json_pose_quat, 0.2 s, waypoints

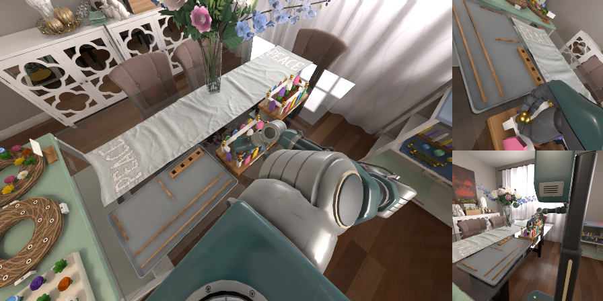R 274 -330 124, -2 3 -100, 81 59 1, 16, tips 15 31 124, 24 62 126, 6 63 125, -10 43 56, -22 42 51. Base. Head -46 60. Camera 96 -53 754, 35 -35 -87, -72 -69 0
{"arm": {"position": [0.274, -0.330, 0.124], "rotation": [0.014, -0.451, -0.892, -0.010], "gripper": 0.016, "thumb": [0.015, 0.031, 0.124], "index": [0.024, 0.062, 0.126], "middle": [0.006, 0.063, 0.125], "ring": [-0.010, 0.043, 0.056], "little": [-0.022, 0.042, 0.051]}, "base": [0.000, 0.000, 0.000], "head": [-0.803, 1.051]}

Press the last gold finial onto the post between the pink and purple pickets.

{"arm": {"position": [0.275, -0.331, 0.123], "rotation": [0.013, -0.451, -0.892, -0.010], "gripper": 0.002, "thumb": [0.015, 0.038, 0.122], "index": [0.023, 0.057, 0.125], "middle": [0.006, 0.059, 0.124], "ring": [-0.010, 0.042, 0.056]}}
